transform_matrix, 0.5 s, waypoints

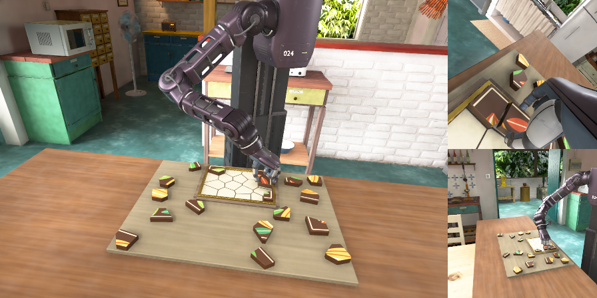R 357 -205 39, 0 0 -100, 45 90 0, 24, tips 13 14 104, 13 63 105, 6 38 53, -9 35 47, -18 35 43. Base. Camera 926 -572 497, -81 33 -48, 35 93 4
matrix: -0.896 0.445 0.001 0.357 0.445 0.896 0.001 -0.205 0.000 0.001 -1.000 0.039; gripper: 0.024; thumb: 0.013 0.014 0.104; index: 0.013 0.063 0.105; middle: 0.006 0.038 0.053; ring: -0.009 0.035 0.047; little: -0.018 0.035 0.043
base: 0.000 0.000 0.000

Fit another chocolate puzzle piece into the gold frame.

matrix: -0.896 0.445 0.001 0.356 0.445 0.896 0.000 -0.202 0.000 0.001 -1.000 0.034; gripper: 0.009; thumb: 0.014 0.017 0.104; index: 0.013 0.060 0.105; ring: -0.009 0.036 0.047
